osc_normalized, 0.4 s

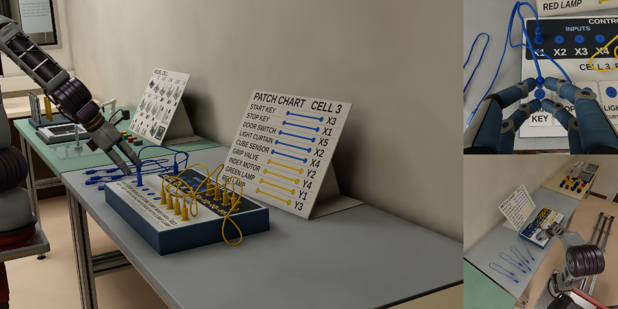R 649 -228 100, 55 0 -84, 1 -100 0, 9, tips 18 -13 147, 18 12 147, -18 7 146, -18 -6 146. Base. Camera 219 -1824 510, 41 88 -23, 90 -43 -6

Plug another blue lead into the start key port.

[-0.065, 0.013, -0.029, -0.031, 0.020, 0.000, 1.00, 0.000, 0.000, 0.000, 0.000, 0.000, 0.000, 0.000, 0.000, 0.000, 0.000, 0.000, 0.000, 0.000, 0.000, 0.000]
